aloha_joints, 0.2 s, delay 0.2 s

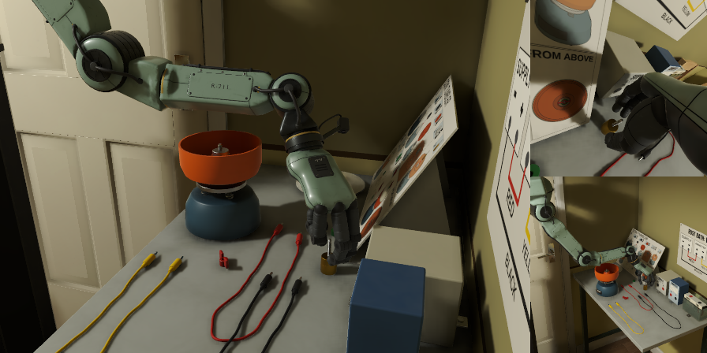R joints -7 28 60 -32 -68 62, 734 -6 51, 0 0 -100, 67 -74 0, 42, tips 20 26 149, 31 87 150, 8 87 150, -13 49 80. Torso joints 758. Base. Camera 900 -730 485, -34 86 -38, 93 36 -1
[-0.129, 0.484, 1.049, -0.562, -1.190, 1.079, 0.37, 0.020, 0.026, 0.149, 0.031, 0.087, 0.150, 0.008, 0.087, 0.150, -0.013, 0.049, 0.080, 0.758, 0.000, 0.000, 0.000]

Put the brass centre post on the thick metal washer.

[-0.129, 0.501, 0.942, -0.585, -1.110, 1.135, 0.36, 0.019, 0.026, 0.149, 0.031, 0.087, 0.150, 0.008, 0.087, 0.150, -0.013, 0.049, 0.080, 0.758, 0.000, 0.000, 0.000]
